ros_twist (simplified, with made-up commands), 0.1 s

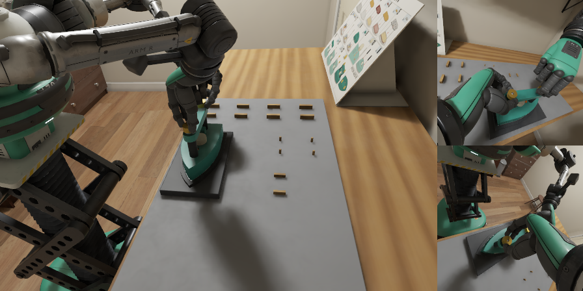R 447 -40 145, 1 -1 -100, -65 76 -2, 16, tips 15 31 124, 24 63 125, 6 63 125, -10 40 60, -21 40 54. L 446 65 130, 0 -82 -57, -100 1 -1, 8, tips 17 -30 124, 17 -62 124, 7 -45 63, -10 -43 56, -22 -42 51. Base. Camera 615 -493 442, -19 78 -60, 98 18 -9

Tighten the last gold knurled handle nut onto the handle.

right_twist: {linear: {x: 0.000, y: -0.001, z: -0.004}, angular: {x: 0.01, y: -0.02, z: -2.13}}
right_gripper: {position: 0.002}
right_thumb: {thumb_x: 0.000, thumb_y: 0.000, thumb_z: 0.000}
right_index: {index_x: 0.000, index_y: 0.000, index_z: 0.000}
right_middle: {middle_x: 0.000, middle_y: 0.000, middle_z: 0.000}
right_ring: {ring_x: 0.001, ring_y: 0.010, ring_z: -0.014}
right_little: {little_x: -0.001, little_y: 0.002, little_z: -0.009}
left_twist: {linear: {x: 0.000, y: 0.000, z: 0.000}, angular: {x: 0.00, y: 0.00, z: 0.00}}
left_gripper: {position: 0.000}
left_thumb: {thumb_x: 0.000, thumb_y: 0.000, thumb_z: 0.000}
left_index: {index_x: 0.000, index_y: 0.000, index_z: 0.000}
left_middle: {middle_x: 0.000, middle_y: 0.000, middle_z: 0.000}
left_ring: {ring_x: 0.000, ring_y: 0.000, ring_z: 0.000}
left_little: {little_x: 0.000, little_y: 0.000, little_z: 0.000}
cmd_vel: {linear: {x: 0.000, y: 0.000}, angular: {z: 0.00}}
